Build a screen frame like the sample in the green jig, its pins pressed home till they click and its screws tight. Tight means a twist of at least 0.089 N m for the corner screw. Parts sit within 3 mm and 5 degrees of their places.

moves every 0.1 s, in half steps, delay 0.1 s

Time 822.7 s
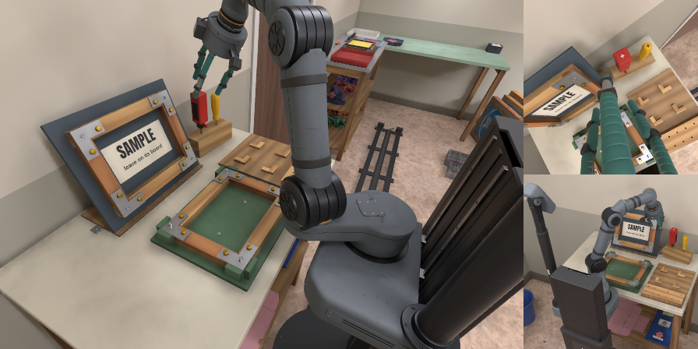C538 R460573449459587526530485594074e514524376

R490512595520474500500
R478530568515482500500
R477532538509490501500
R482526514
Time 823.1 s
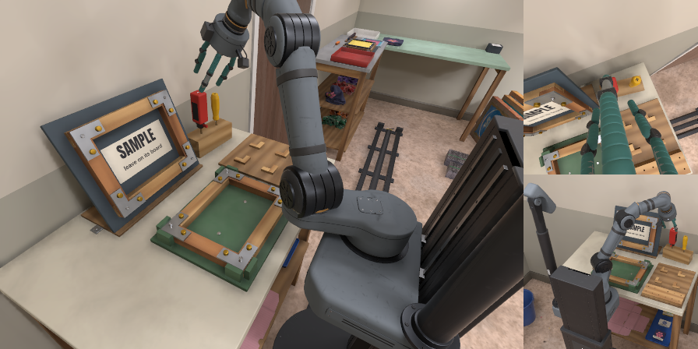C538 R457577468455584529513474596074e513529392

R490514502
hold
hold
hold
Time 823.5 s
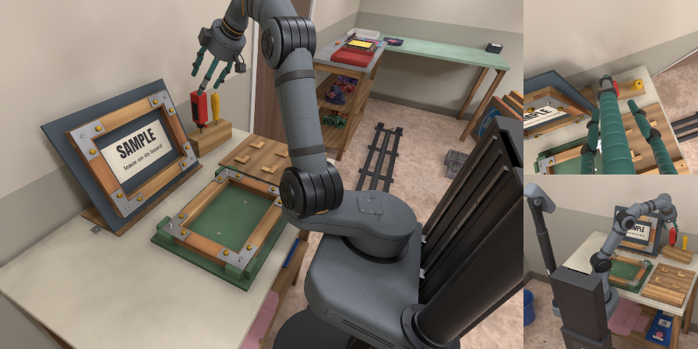C538 R456580469454584530512473595074e512530394

hold
R491514504
R482528510503500501500
R474540515
R473548518
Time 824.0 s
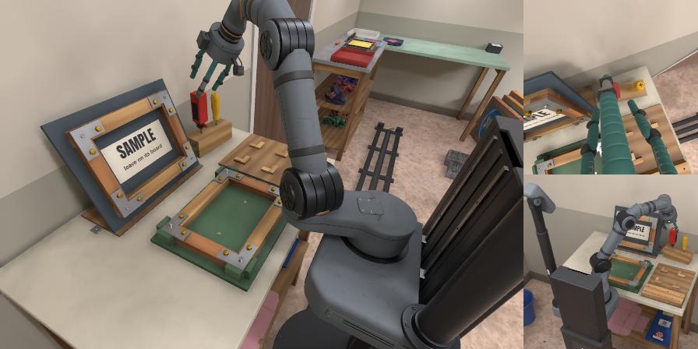C538 R453583470454583530512472595074e511531394

R473550518
R475546517e482530514
R481536512
R488522507500500500460
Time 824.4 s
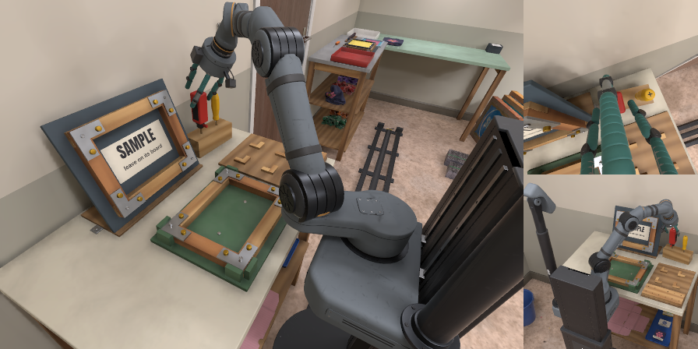C538 R448593474454583530512472595074e507537398

R493510505500500500460
R499504503500500500460
R500500500501500502460
R500500500501500502460
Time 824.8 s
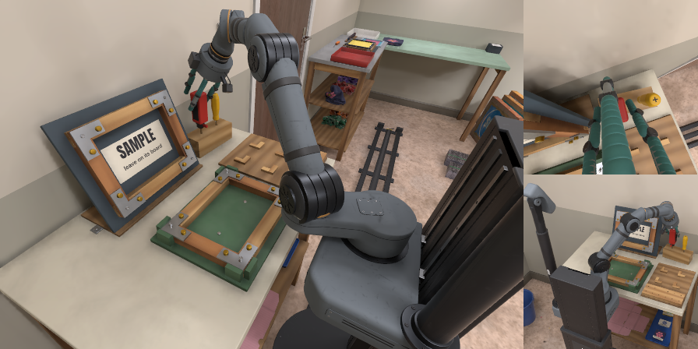C538 R446597475454583530512472595061e505539400

R500500500500500500460
R500500500499500498490
R500500500500500500490
R500500500500500500490
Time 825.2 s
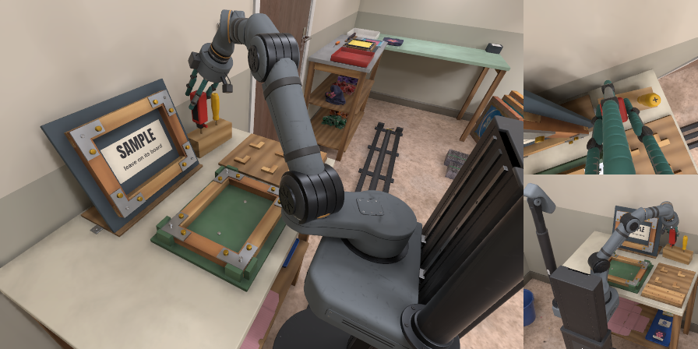C538 R446597475454583530512472595050e505539400

hold
hold
hold
R502480499
